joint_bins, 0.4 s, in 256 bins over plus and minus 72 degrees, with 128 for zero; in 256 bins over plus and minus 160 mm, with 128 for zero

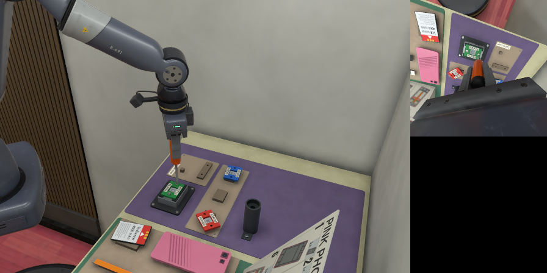R joints 14 35 88 0 57 -2, 500 -109 142, 1 -1 -100, 21 98 -1, 23. Torso joints 524. Base. Camera 267 -829 714, 33 75 -57, 92 -39 1

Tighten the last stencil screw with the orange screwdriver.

128 128 128 128 128 46 34 128 128 128 128
